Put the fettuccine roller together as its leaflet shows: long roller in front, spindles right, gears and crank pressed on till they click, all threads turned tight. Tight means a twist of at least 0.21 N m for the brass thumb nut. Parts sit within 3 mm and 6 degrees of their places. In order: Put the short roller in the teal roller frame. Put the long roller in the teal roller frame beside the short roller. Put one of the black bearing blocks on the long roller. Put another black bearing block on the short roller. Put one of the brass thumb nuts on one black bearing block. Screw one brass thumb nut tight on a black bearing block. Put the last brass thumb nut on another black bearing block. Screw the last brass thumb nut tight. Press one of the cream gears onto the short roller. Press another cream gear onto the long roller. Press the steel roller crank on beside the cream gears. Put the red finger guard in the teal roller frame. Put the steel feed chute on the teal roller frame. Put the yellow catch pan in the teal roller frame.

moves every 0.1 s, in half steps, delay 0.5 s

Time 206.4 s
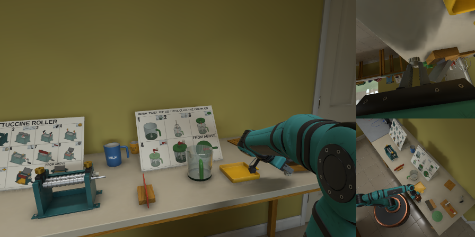C513 R611605455577560522473500596016

hold
R474488495504498509500
R448474494505494518500
R412456489510490530500
R391446489512486537500
R376440489514484542500
R372438488515484545500
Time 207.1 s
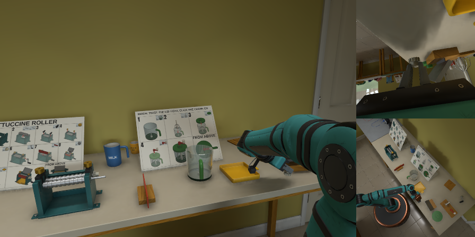C513 R611605455577560522473500596016

R369436488514484545500
R366436488513484545500
R364438487513482545500
R361444487512482546500
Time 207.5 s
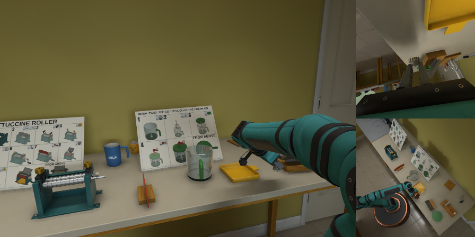C513 R597598454565570529468490594016

R359450486509482547500
R356458486507482546500
R353464484505482545500
R351472482505482545500
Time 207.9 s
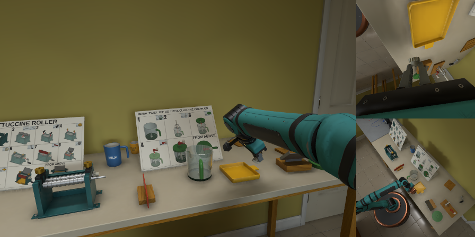C513 R573587452541581542464473589016

R349478481503484545500
R349484481500482546500
R348492480497482542500
R348498481496482542500
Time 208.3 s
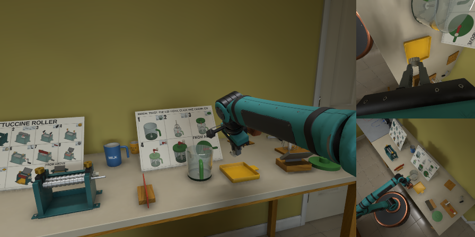C513 R552580450519586548464460584016

R349504480497482540500
R351508480495484539500
R352512479496484537500
R352516478495486536500
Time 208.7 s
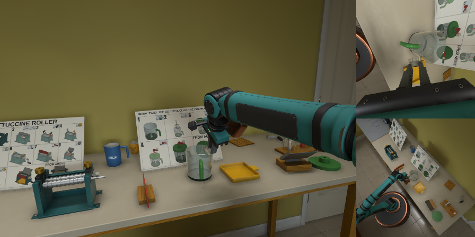C513 R527577447493586550467451581016

R353522478494486534500
R355526479493486532500
R358532478495486528500
R360536478493488527500
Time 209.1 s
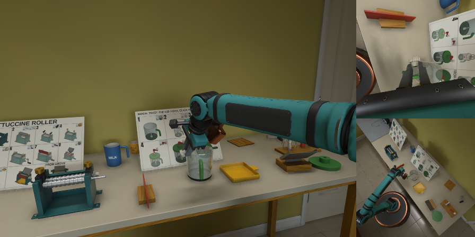C513 R502578444470583547471446579016

R362540477494490525500
R366540480493490523500
R375538480494490521500
R386534483495490519500
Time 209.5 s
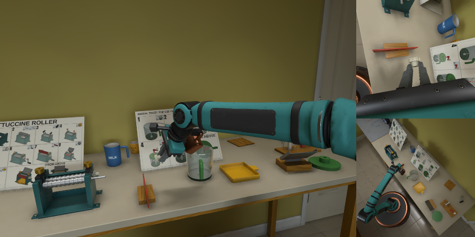C513 R475582440451577541475443578016

R405528484495492517500
R425522486496494514500
R447516490497496510500
R465510493498498508500
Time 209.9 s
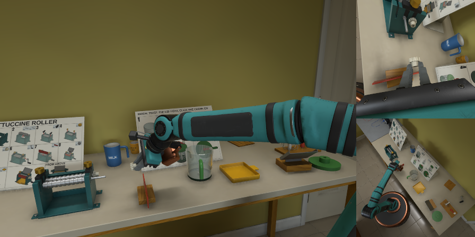C513 R456588438440572536478443579016

hold
R492502498
hold
R500498498
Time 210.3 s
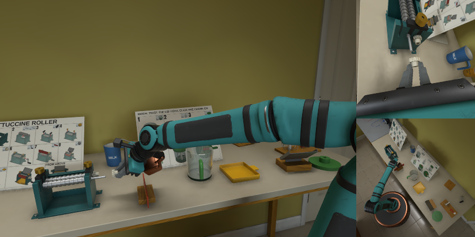C513 R440593435433567531480443580016

hold
hold
hold
hold
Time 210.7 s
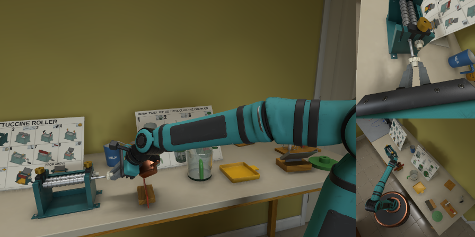C513 R436594435431566530481443580016

hold
R497498497502498500500
R491500496
R485500494
R485500494
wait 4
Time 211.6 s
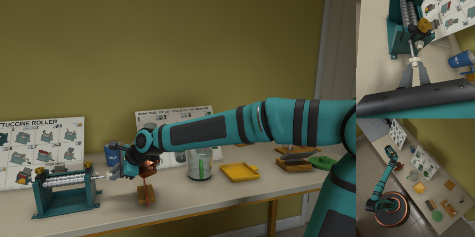C513 R436594435431565530480442579016

R481498493
R464498489
R450498487
R453498488
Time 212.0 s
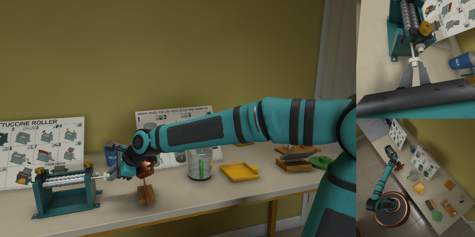C513 R434595434430565530480442579016

R464496489
R473498491
R483496494
R489496495
hold
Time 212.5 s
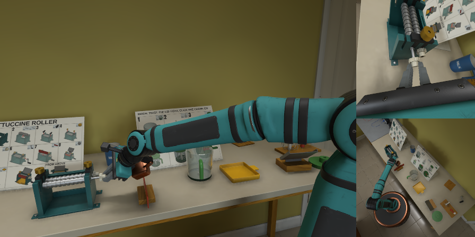C513 R429595433431565530480442579016

hold
hold
R500498498
R504498499
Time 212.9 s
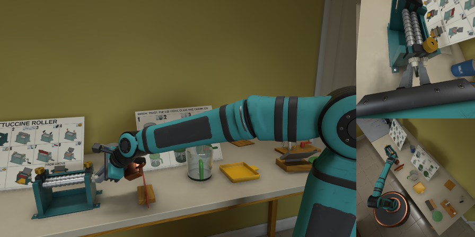C513 R424595432431565530480442579016

R508498500
R510498501
hold
hold
hold
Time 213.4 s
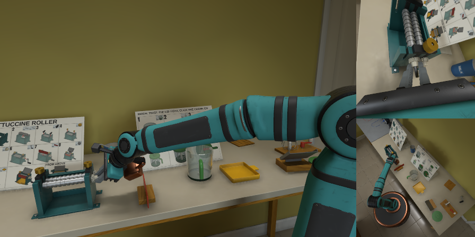C513 R423595432431566530480442579016

R504498499
R502498499500500500510
R500498498500500500508
hold
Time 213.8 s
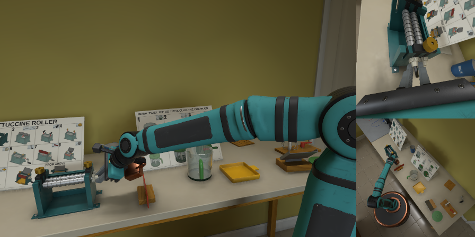C513 R424595432430565530480442579016

hold
R505494497
R521482491
R537466484
R546456481
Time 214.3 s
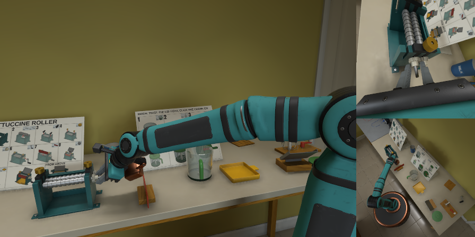C513 R424595432430565530480442579024

R544458480
R530472487
hold
R505494497
hold
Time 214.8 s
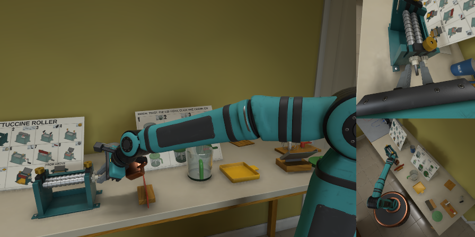C513 R426593431430565530480442579024

hold
R525492517505500495514
R550486537511500490500
R583480563517502484500
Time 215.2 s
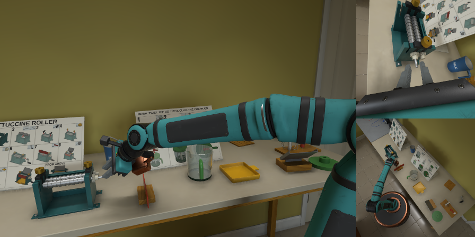C513 R432588428430565530480442579024

R603476578520502479500
R616474588524504476500
R622472592525504474500
R622472593527504473500
R623472592526504474500
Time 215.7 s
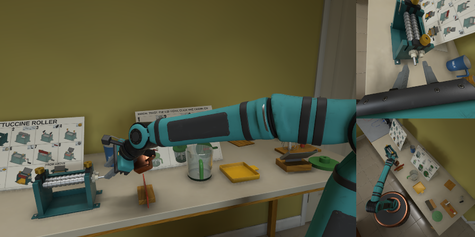C513 R435587430432566531479441578038

R621470593527504475500
R624470593526504475500
R622472594526502473500
R622472592525502473500
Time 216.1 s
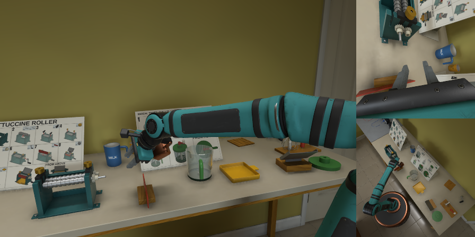C513 R455583446441570542471434569038

R622474591525502473500
R623474592523502472500
R624478592523502469500
R624480592521500468500
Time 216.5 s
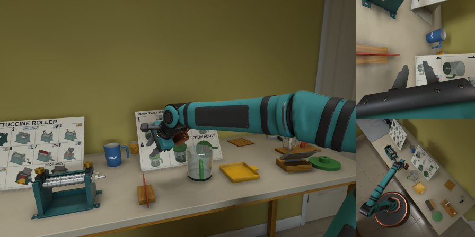C513 R472579459451570551463430561038

R624484592519498468500
R625486590516496467500
R623490591514496466500
R624494591514494465500
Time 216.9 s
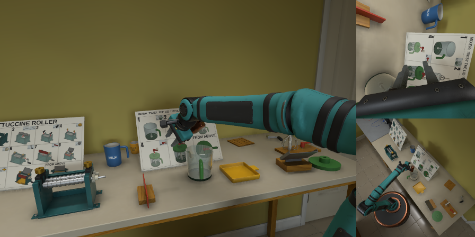C513 R492574475461569561453428551038

R624496591512494464500
R626496591511494463500
R625498590510494463500
R626496590510494462500
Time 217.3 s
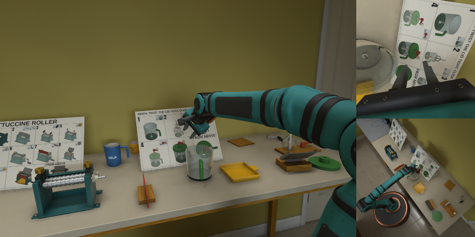C513 R512572490472568567440433543038

R626498590510492463500
R624496590508492462500
R624500590508492465500
R623502591507492466500
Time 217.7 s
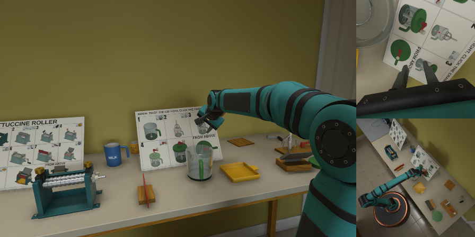C513 R532571505483568571426444536038

R623508589505492469500
R621512589502492472500
R620520587497492476500
R617526585495492481500
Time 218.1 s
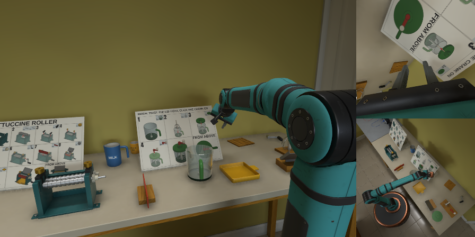C513 R555571522495567574413461529038

R616532585492492483500
R614536582491492486500
R612540582487490488500
R611544579486490491500
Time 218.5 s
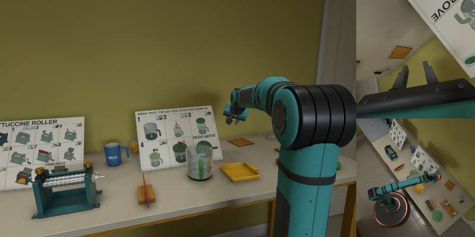C513 R573572535501566575406474524038

R611546578484490493500
R610548578484492493500
R610548577483492493500
R609546578483492495500
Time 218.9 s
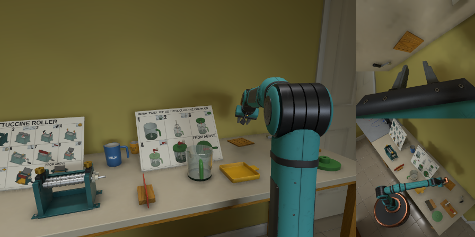C513 R592578550504569572403485520038

R608546577483492494500
R609546576483492494500
R602544572485492494500
R594540566485492494500
